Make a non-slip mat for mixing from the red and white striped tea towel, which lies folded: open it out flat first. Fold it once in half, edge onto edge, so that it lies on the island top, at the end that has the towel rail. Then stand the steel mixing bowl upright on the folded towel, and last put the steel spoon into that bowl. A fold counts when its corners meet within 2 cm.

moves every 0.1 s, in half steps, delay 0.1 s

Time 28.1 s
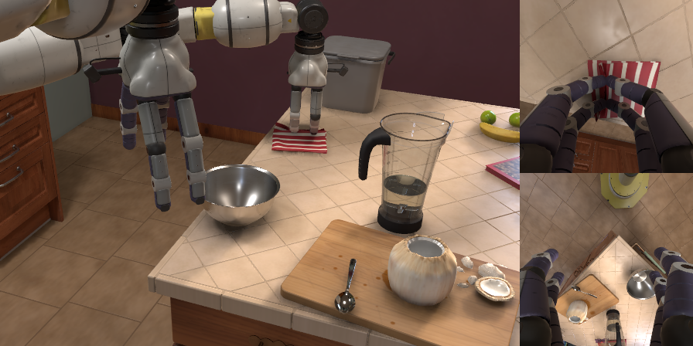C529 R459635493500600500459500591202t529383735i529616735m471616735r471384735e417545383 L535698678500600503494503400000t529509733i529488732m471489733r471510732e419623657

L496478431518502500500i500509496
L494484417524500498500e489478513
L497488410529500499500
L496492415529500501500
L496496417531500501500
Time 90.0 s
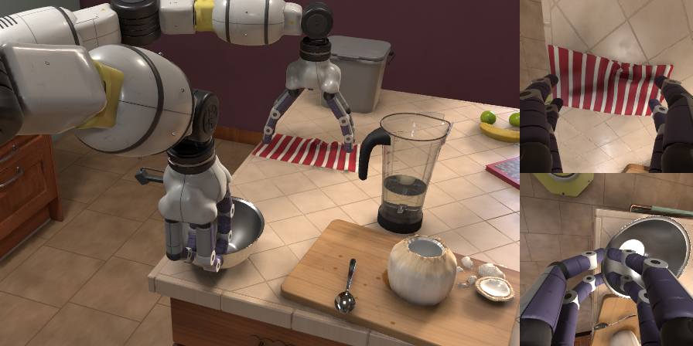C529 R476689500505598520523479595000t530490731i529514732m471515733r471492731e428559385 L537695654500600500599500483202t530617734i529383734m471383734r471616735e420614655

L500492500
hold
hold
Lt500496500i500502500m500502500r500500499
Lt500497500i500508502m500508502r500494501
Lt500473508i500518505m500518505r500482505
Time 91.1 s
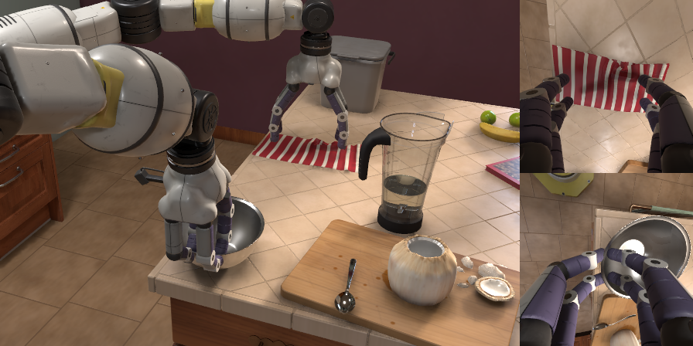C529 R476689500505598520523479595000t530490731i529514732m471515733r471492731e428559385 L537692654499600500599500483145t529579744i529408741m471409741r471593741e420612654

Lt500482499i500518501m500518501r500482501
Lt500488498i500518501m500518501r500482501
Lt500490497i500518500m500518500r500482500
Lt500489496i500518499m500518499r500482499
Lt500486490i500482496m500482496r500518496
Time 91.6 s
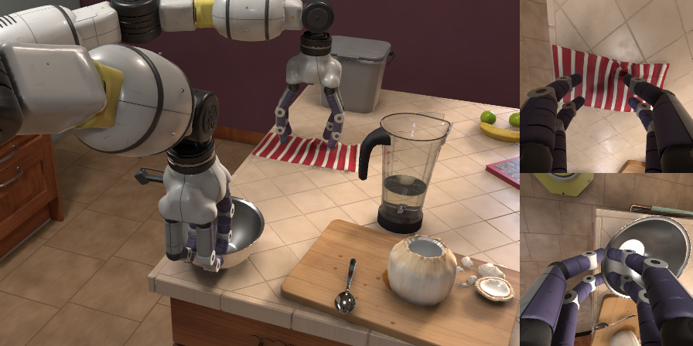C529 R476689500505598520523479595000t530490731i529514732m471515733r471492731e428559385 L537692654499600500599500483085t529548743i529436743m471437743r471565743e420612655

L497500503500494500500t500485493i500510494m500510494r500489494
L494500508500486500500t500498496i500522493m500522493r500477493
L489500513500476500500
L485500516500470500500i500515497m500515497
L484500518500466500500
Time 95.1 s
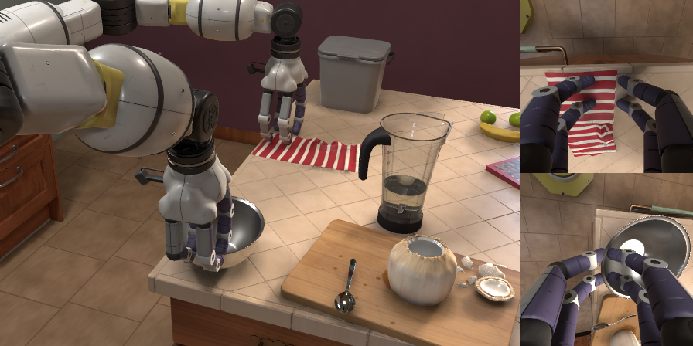C529 R476689500505598520523479595000t530490731i529514732m471515733r471492731e428559385 L519701673501600501536498593048t529537735i529463734m471463735r471537735e401613675

L500502498t500494500i500505500m500505500r500494500
L499502494502500500500
L499502494t500494500m500505500r500494500
L499502494t500494499i500504500m500505500r500494499
L497502495t500494499i500504500m500505500r500494499
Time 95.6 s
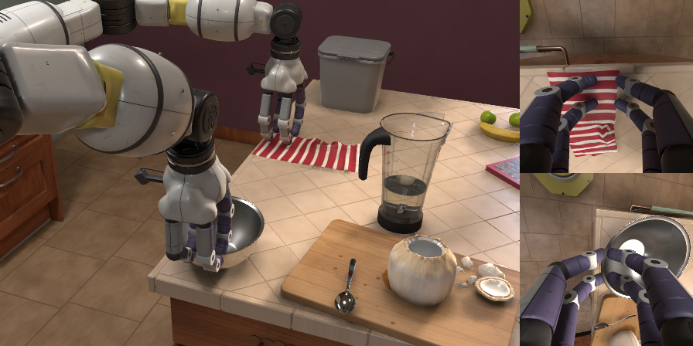C529 R476689500505598520523479595000t530490731i529514732m471515733r471492731e428559385 L519701672501600502536498593035t529529735i529469734m471469734r471530735e400613675

L497502495t500494500i500504500m500505500r500495500
L499502494t500496500i500504500m500504500r500496500
L499500494t500496500i500504500m500504500r500496500
L499500494t500495500m500504500r500495500
L499500494i500503500m500504500
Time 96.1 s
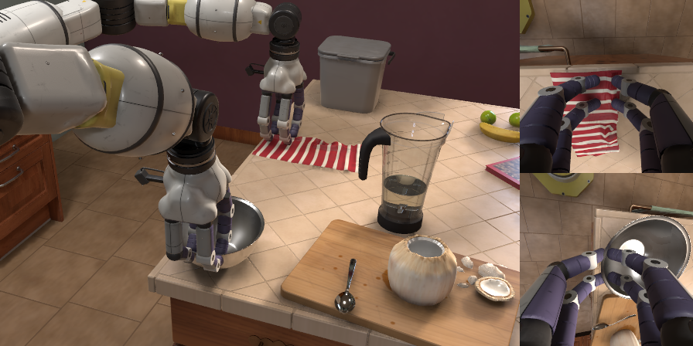C529 R476689500505598520523479595000t530490731i529514732m471515733r471492731e428559385 L518701671501600502536498593022t529522734i529474734m471475734r471524734e400613676

L498500492t500496500i500503500m500504500r500496500
L498500492t500495500i500503501m500504500r500495500
L499500494t500495500i500503501m500504500r500495500
L499500494t500495500i500504500m500504500r500495500
Lt500495500i500505500m500504500r500495500
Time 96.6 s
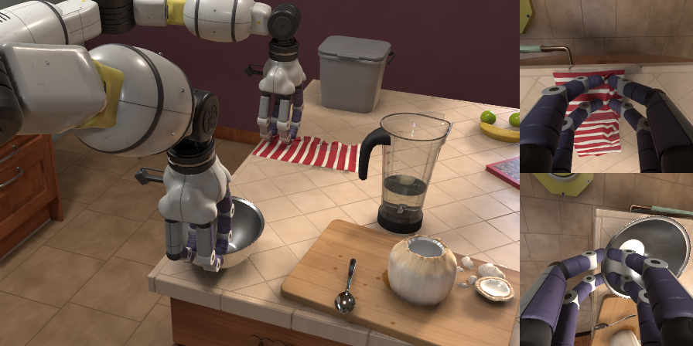C529 R476689500505598520523479595000t530490731i529514732m471515733r471492731e428559385 L517701669501600502536498593008t529514734i529480734m471482734r471516735e399613676

Lt500495500i500505500m500504500r500495500
Lt500495500m500504500r500495500
Lt500495500i500505500m500504500r500495500
Lt500495500i500505500m500504501r500495500
Lt500498499i500502499m500504500r500495500
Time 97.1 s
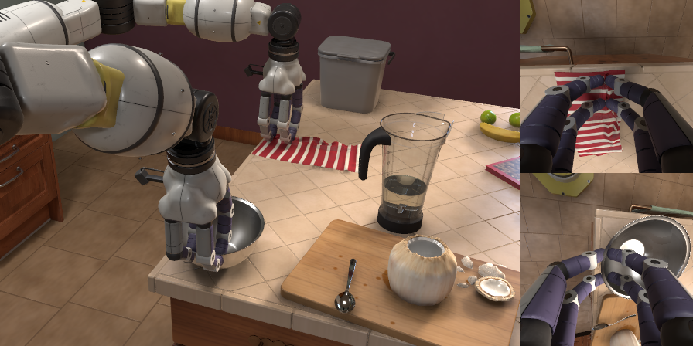C529 R476689500505598520523479595000t530490731i529514732m471515733r471492731e428559385 L517701669501600502536498593000t529509736i529483735m471486734r471510735e399613676

Li500501499m500506500r500495500
Lm500507499
Lm500507499
L498502500t500496498i500505498m500505497r500493497
Lt500493497i500510496m500510495r500488494
L500498500t500489496i500515495m500515493r500483492
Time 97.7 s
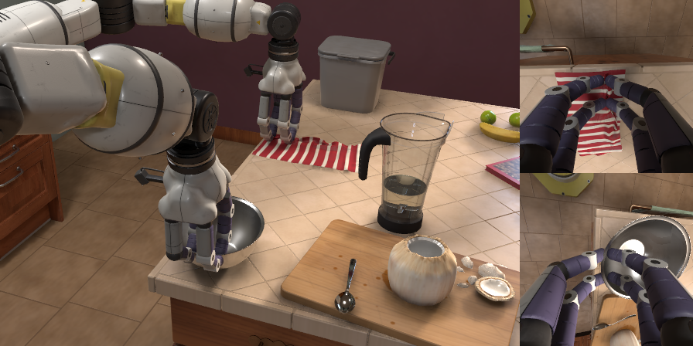C529 R476689500505598520523479595000t530490731i529514732m471515733r471492731e428559385 L517701669501600502536498593000t529509735i529483735m471489736r471509736e399613676

L499492496t500489495i500516494m500516493r500482492
L497482488498500500500r500483492e496484499
L492476477500500500500e492482502
L485476454507498496500e489480507
L480480433515496494500i500515494
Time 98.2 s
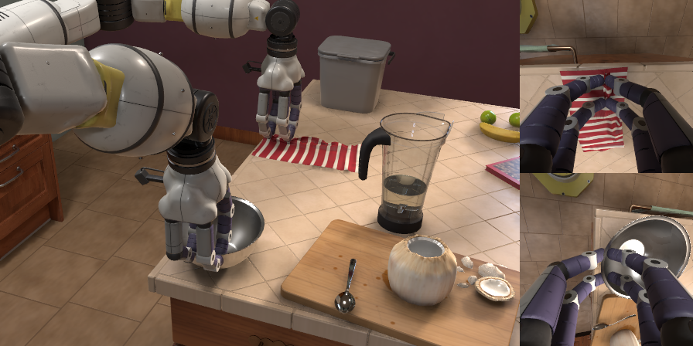C529 R476689500505598520523479595000t530490731i529514732m471515733r471492731e428559385 L516697663502600504535496594000t529508735i529483735m471488735r471508736e397609677

L475484422523496492500
L474488418525496492500
L474494420527496493500
L475496422529496493500
L477498423531498492500
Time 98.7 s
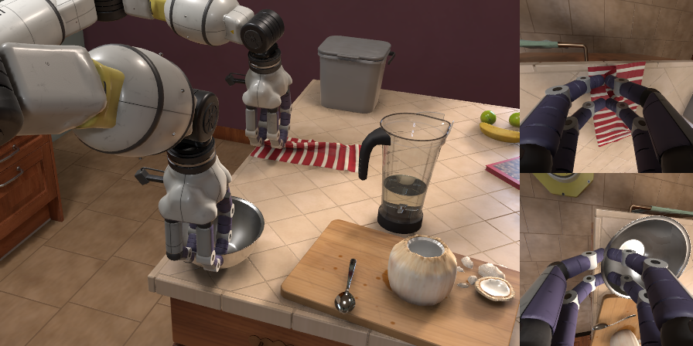C529 R476689500505598520523479595000t530490731i529514732m471515733r471492731e428559385 L510694645510596527530471591000t529508735i529483735m471488735r471508736e396604677

L476500426531498492500e544468452
L479502431530496495500
L480502433532496494500
L480502435532496494500
L480504437532496494500
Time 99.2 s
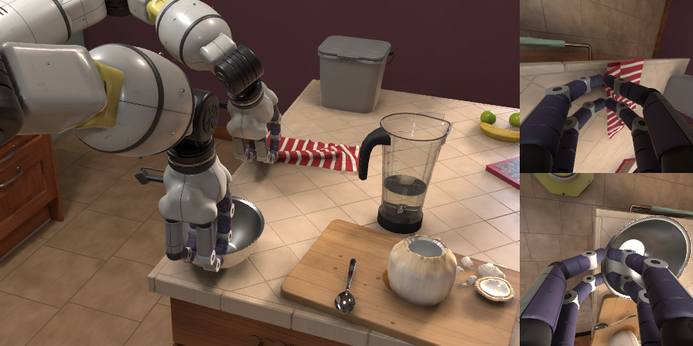C529 R476689500505598520523480595000t530490731i529514732m471515733r471492731e428559385 L503693625519579558522439576000t529508735i529483735m471488735r471508736e410596661

L481504439532496494500
L484506442530498495500e561492413
L488504458524498496500
L491502473514498499500
L495502489506498501500
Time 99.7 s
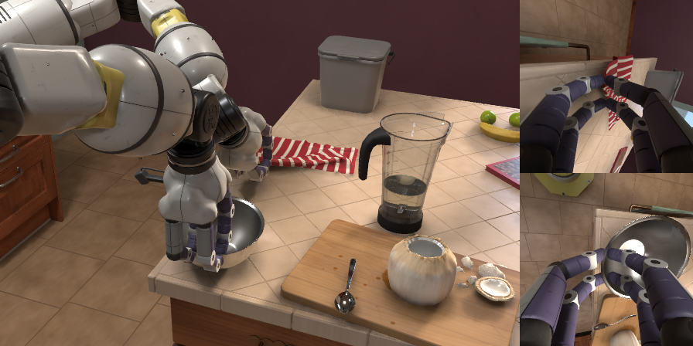C529 R476689500505598520523480595000t530490731i529514732m471515733r471492731e428559385 L499693613522562575517422560000t529508735i529483735m471488735r471508736e423594642

hold
hold
hold
L500500500498500500500
hold
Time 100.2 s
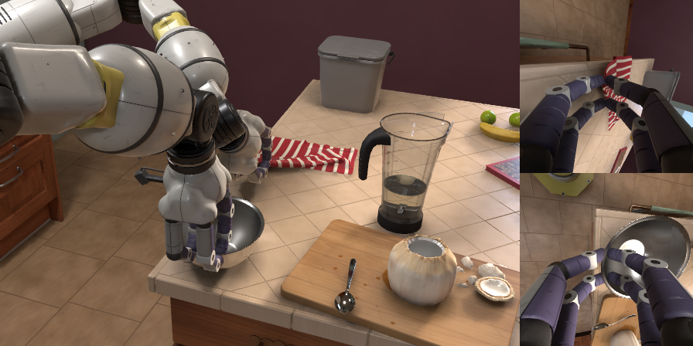C529 R476689500505598520523479595000t530490731i529514732m471515733r471492731e428559385 L499693613521562576517421559000t529508735i529483735m471488735r471508736e424595641

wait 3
Lm500515493r500484492
L500502500t500500498i500505497m500505496r500496496
L499502496t500517500i500490499m500487499r500515499
L499502494t500526500i500481500m500476500r500527500
L499502494t500525501i500479501m500476501r500526501
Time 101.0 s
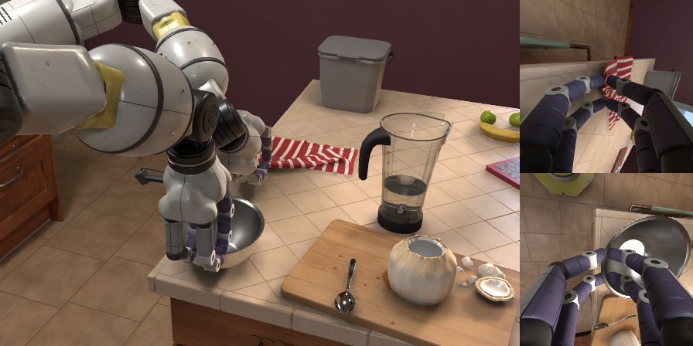C529 R476689500505598520523479595000t530490731i529514732m471515733r471492731e428559385 L499693612521562575517422560012t529518734i529480733m471484734r471515734e424595641

L499502494i500487501
L499502494
L499502494i500499500
L498494492
L497484488
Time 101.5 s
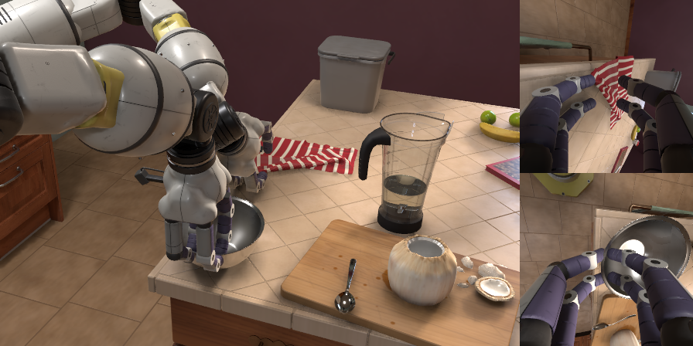C529 R476689500505598520523479595000t530490731i529514732m471515733r471492731e428559385 L499694611521562575517422560048t529537735i529463735m471463735r471537735e425595640

L499468486498498500500
L502458489496498501500
L515460504488494503500
L528472524478488503500
L541482540470486505500e475500541
